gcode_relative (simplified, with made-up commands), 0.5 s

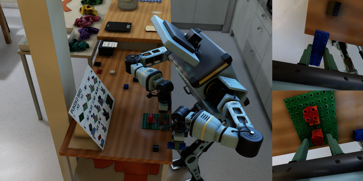R 331 86 55, 0 -1 -100, -42 -91 0, 49. L 358 325 74, 0 0 -100, -43 -90 0, 30. Base. Camera 883 1119 1164, -28 -73 -62, -94 34 1

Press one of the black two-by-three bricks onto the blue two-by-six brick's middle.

T1 G91 G1 X23.4 Y-75.0 Z41.1 A-0.4 B0.2 C8.2 S49.1
T2 G91 G1 X-0.4 Y-57.9 Z11.2 A0.0 B0.0 C0.0 S0.0
